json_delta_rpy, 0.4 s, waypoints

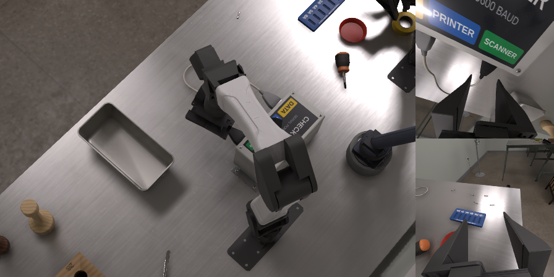R 275 -332 115, 87 27 -40, 35 -93 13, 75. L 271 196 89, 11 -1 -99, -24 97 -3, 52. Camera -68 679 1558, 23 -27 -93, -74 -68 2

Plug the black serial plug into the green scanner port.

{"right": {"position": {"x": 0.0, "y": 0.1, "z": 0.0}}, "left": {"position": {"x": 28.6, "y": 22.4, "z": 48.9}, "rotation": {"roll": -3.4, "pitch": -13.2, "yaw": 1.5}}}
